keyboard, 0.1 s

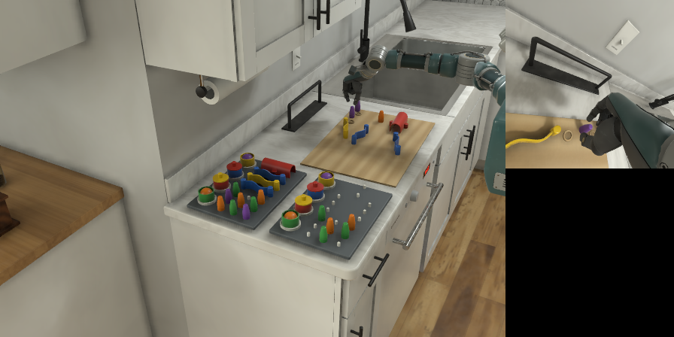R 340 856 1894, 0 100 0, -55 0 83, 13, tips 15 27 124, 15 67 125, 7 43 74, -10 41 66, -21 39 60. Base. Camera 955, -3 52 86, 100 5 0

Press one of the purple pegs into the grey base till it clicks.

> d3 f6 w10 e2
